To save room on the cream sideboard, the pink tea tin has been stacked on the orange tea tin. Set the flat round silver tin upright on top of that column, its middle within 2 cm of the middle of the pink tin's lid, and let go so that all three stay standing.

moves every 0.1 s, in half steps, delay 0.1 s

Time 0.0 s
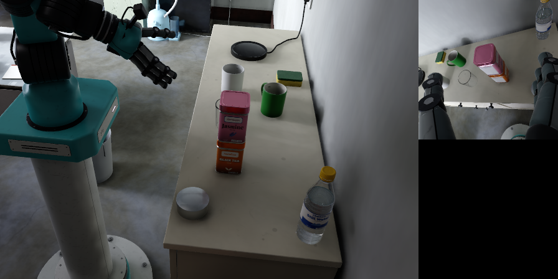C539 R483600441584550519500536407106t500436622i519562623m500562623r481562623

hold
R504510496498504504500
R509528489495508511500
R516554480494514515500
R523576471492518519500
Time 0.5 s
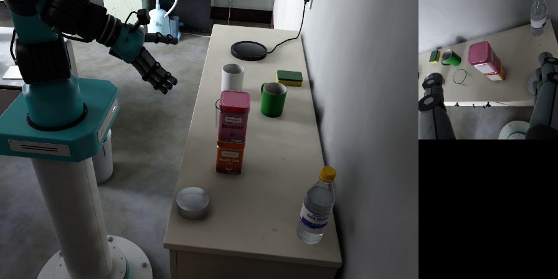C539 R485605439582555515494533406106t500436622i519562623m500562623r481562623

R522590467491520523500
R520598466489520525500
R516602466489522527500
R515602468487524528500
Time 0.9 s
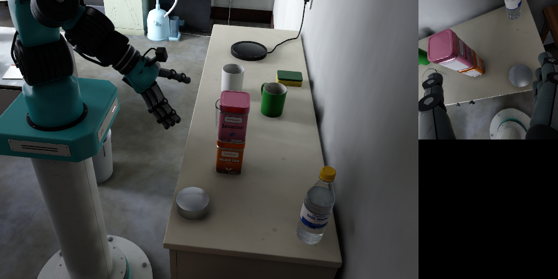C539 R489625432572569499476524406106t500436622i519562623m500562623r481562623

R513602472487522526500
R513604474489522525500
R511606477491520523500
R510604481490518521500
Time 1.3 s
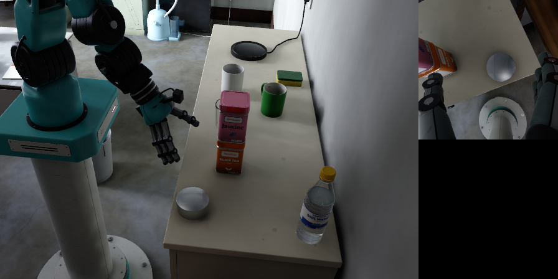C539 R492648425556581482457509410106t500436622i519562623m500562623r481562623

R508592485492514515500
R509578489495508509500
R507560491499504506500
R504542496
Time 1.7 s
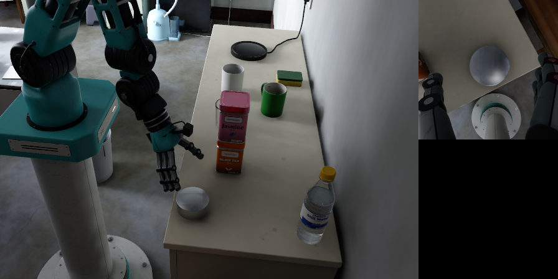C539 R493667422546585473450500414106t500436622i519562623m500562623r481562623

R502522500
R500508500
hold
hold
R500502500
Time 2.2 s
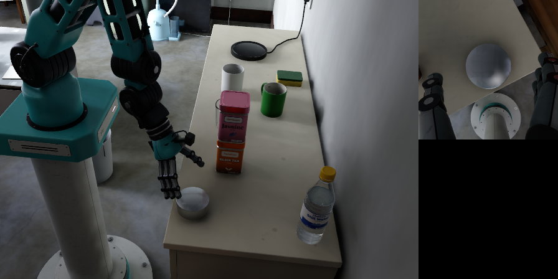C539 R494671422546585473449500414106t500436622i519562623m500562623r481562623

R502520500t500504500i500496500m500496500r500496500
R504540498t500502501i500499500m500499500r500499500
R509554495t500506502i500497501m500497501r500497501
R513558492t500501500i500499500m500499500r500499500
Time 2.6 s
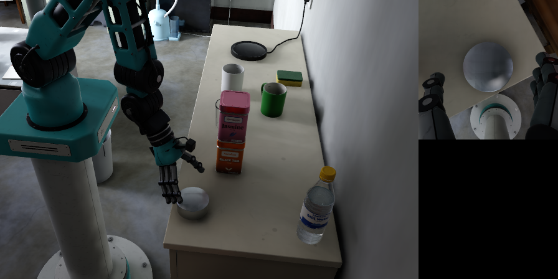C539 R494677421545585473449500414106t500438622i519560623m500560623r481560623

R513552492t500501500
R511542493t500504502i500497501m500497501r500497501
R508532495t500500498i500499499m500499499r500499499
R504522498t500502498i500497499m500497499r500497499
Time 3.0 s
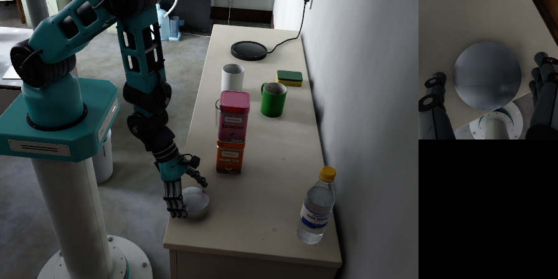C539 R497688420546585473450500414102t500441624i519558624m500558624r481558624

R500512500t500501498i500497499m500497499r500497499
R500504500t500502499i500496500m500496500r500496500
Rt500503500i500496500m500496500r500496500
Rt500504500i500495500m500495500r500495500
Ri500495500m500495500r500495500
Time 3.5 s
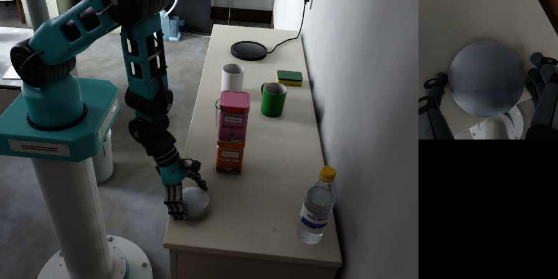C539 R498690420546585473450500414093t500445622i519552623m500552623r481552623

Rt500503500i500495500m500495500r500495500
Rt500503500i500495500m500495500r500495500
Rt500503500i500495500m500495500r500495500
Rt500504500i500495500m500495500r500495500
Rt500499500i500495500m500499500r500495500
Ri500495500m500501500r500495500
Ri500495500r500495500
Ri500499500r500495500
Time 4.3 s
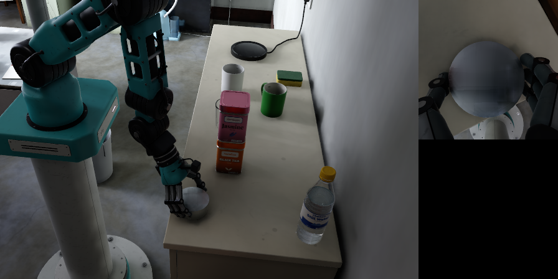C539 R498690420546585473450500414084t500447622i519542623m500546623r481541623

Rt500502500m500499500r500499500
Rt500510500i500498500m500497500r500499500
Rt500515501i500495500m500495501r500497500
Rt500516501i500493500m500493501r500493500
Ri500491500r500492500
Ri500490500m500491500r500490500
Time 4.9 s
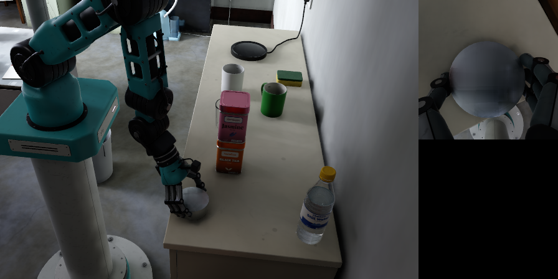C539 R498690420546585473450500414080t500451622i519541623m500545623r481541623

hold
Rt500514501m500492500
hold
R500496500
R500482500500498498500
R500462500500496500500
R500436502500494500500
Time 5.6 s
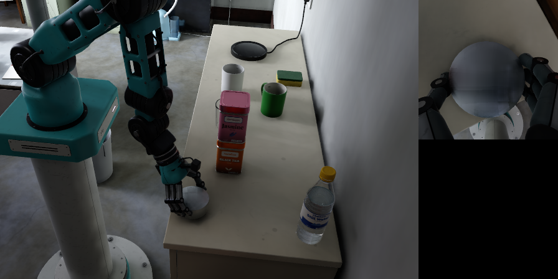C539 R498688420546585474450500413080t500450622i519541623m500545623r481540623

R500414502500492500500
R502402504500490500500
R505398508500490500500
R505398511500488500500
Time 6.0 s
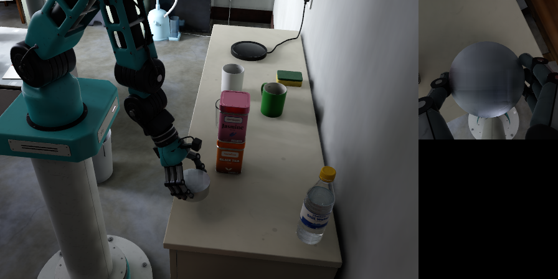C539 R498671420547585476455500411080t500450622i519541623m500545623r481540623

R508398515500488500500
R512400519500488500500
R517402526500488500500
R522408536500488500500
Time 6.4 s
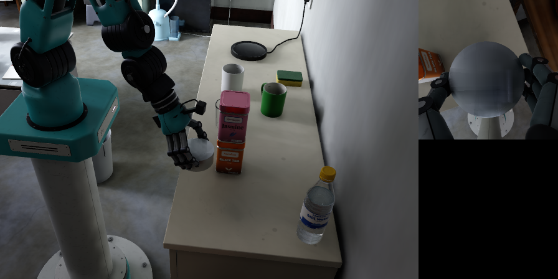C539 R500649424549585480463500407080t500450622i519541623m500545623r481540623

R529414545500488500500
R535424556500488500500
R539434564500488500500
R546450573500488500500
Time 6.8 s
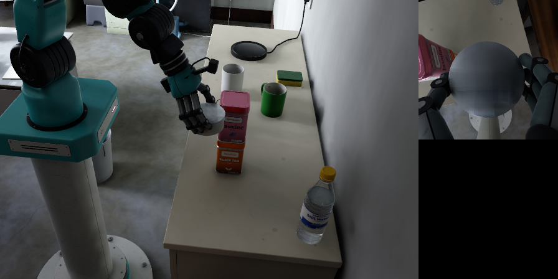C539 R506630433551585485471500404080t500450622i519541623m500545623r481540623

R551466579500488500500
R549486577500488500500
R544506570502490500500
R537522556502490500500
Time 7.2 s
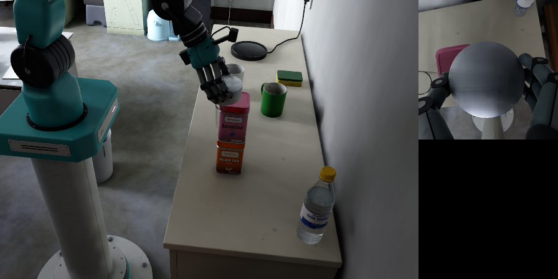C539 R516622450552585489480500402080t500450622i519541623m500545623r481540623

R527528543500490500500
R517526528500492500500
R510518515500494498500
R505510506
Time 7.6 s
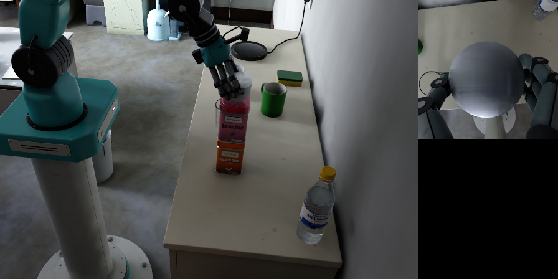C539 R522627460552585493486500401080t500450622i519541623m500545623r481540623

R500504502
hold
hold
hold
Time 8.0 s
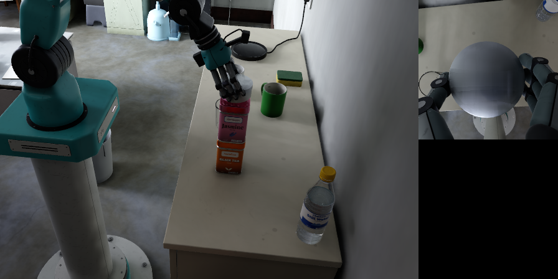C539 R523629461553584493488500401080t500450622i519541623m500545623r481540623

R500504500
R502508500
R502510500
R500512500
R500512500
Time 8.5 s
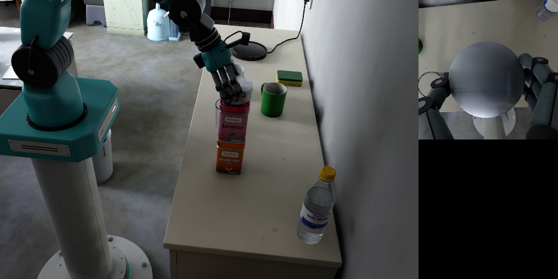C539 R523630461553584493488500401080t500450622i519541623m500545623r481540623

R500510500
R500510500
R500500500
hold
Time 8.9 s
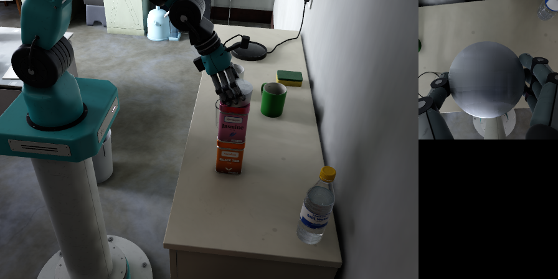C539 R523632461553584493488500401080t500450622i519541623m500545623r481540623

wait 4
Rt500513501i500492500m500494500r500492500
Rt500506501i500496500m500497500r500497500
Rt500499500i500501500m500500501r500501500
Rm500501500
Rt500499500i500501500r500501500
Ri500501500m500501500r500501500
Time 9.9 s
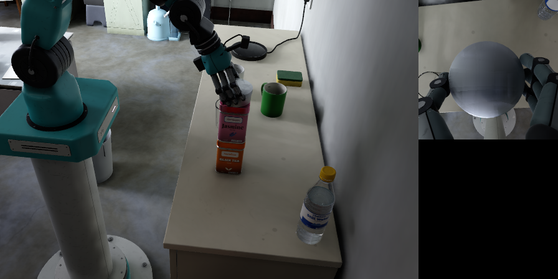C539 R523632461553584493488500401084t500448622i519543623m500547623r481542623

Rt500498500i500502500m500502500r500502500
Rt500495500i500506500m500505500r500507500
Rt500493500i500511500m500508500r500511500
Rt500492500i500512500m500510500r500513500
Rt500495500i500510500m500509500r500510500
Ri500507500m500505500r500507500
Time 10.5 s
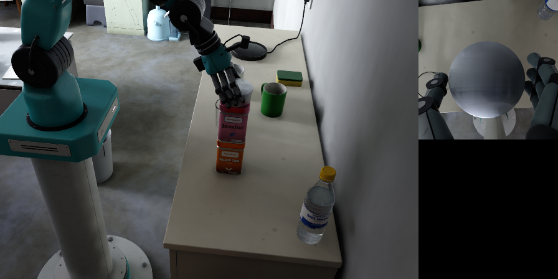C539 R523632461553584493488500401098t500442621i519552623m500554623r481552623

Rm500501500r500503500
Ri500501500
Rt500501500i500499500m500499500r500499500
R496490500t500497500i500502500m500503500r500503500
R492476501t500496500i500504500m500504500r500504500
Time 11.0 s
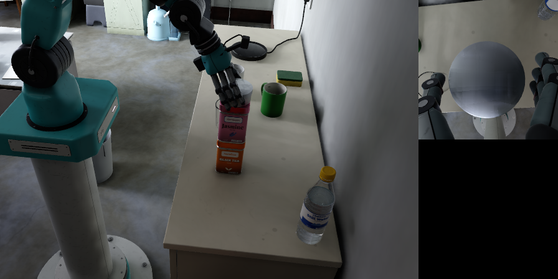C539 R523632461553584493488500401104t500440621i519559623m500559623r481559623

R484460502
R474448503500500502500
R462436504
R452426505
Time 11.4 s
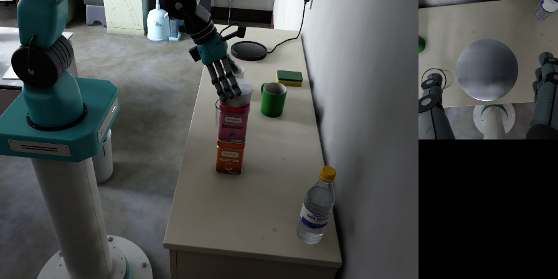C539 R519624461553585493488500401106t500436621i519563623m500563623r481563623

R447426508
R447432508
R456446505
R468464504
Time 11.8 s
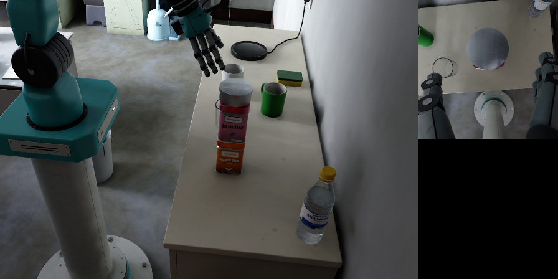C539 R509608462553585493488500401106t500435621i519563623m500563623r481563623

R484482502
R494494501
hold
hold
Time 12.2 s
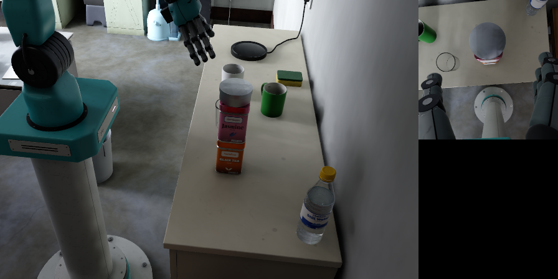C539 R504603463553585494488500401106t500435621i519563623m500563623r481563623

hold
hold
hold
hold
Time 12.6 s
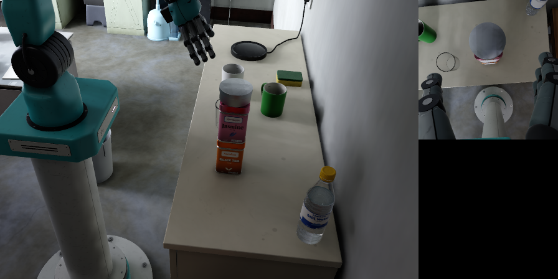C539 R504603463552585494488500401106t500435621i519563623m500563623r481563623

hold
hold
hold
hold
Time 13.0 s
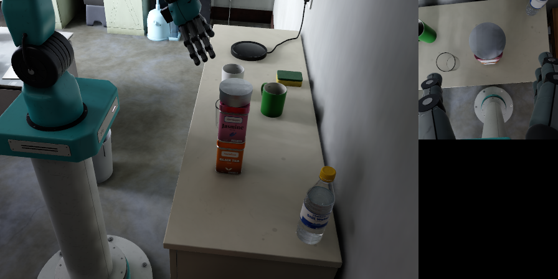C539 R504603463552585494488500401106t500435621i519563623m500563623r481563623

done
